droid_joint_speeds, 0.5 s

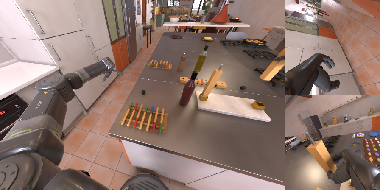R joints 108 42 -96 60 45 -60 126, 749 -432 309, 81 14 -57, 19 -98 3, 24, tips 15 28 124, 23 67 125, 6 67 125, -10 43 56, -22 42 51. L joints 87 51 -87 58 41 -67 24, 620 570 74, -17 55 -82, -95 -30 0, 46, tips 15 -16 124, 24 -77 125, 6 -77 125, -10 -40 66, -22 -39 60. Torso joints 285. Base. Head 21 40. Camera 97 30 502, 68 27 -68, 36 -93 -2

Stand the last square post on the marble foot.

[0.00, 0.00, 0.00, 0.00, 0.00, 0.00, 0.00, 0.90, 0.000, 0.000, 0.000, 0.000, 0.000, 0.000, 0.000, 0.000, 0.000, 0.000, 0.000, 0.000, 0.000, 0.000, 0.000, 0.00, 0.00, 0.00, 0.00, 0.00, 0.00, 0.00, 0.52, 0.000, 0.000, 0.000, 0.000, 0.000, 0.000, 0.000, 0.000, 0.000, 0.000, 0.000, 0.000, 0.000, 0.000, 0.000, 0.000, 0.000, 0.001, -0.181, 0.00, 0.00]
